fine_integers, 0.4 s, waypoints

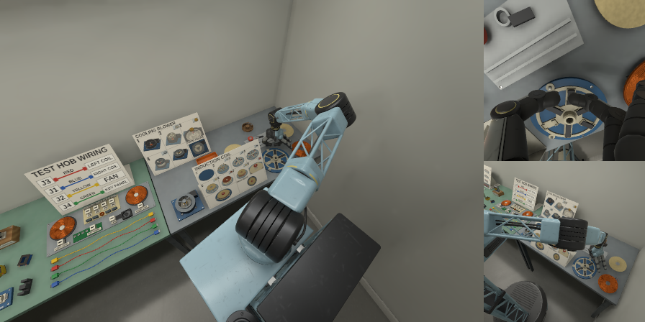R 510 -603 59, -3 -3 -100, -68 -73 4, 12, tips 0 -19 158, 30 124 158, 0 17 160, -30 124 157. Base. Camera -6 155 1132, 43 -38 -82, -67 -75 0
51026,-60308,5926,28837,-11366,-180,1235,0,-1905,15769,3034,12376,15788,0,1661,16022,-3034,12431,15702,0,0,0

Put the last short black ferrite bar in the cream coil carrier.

57573,-61512,5779,25165,-18214,-301,1267,0,-1926,15780,3034,12473,15673,0,1590,16008,-3034,12373,15743,-8,0,-4
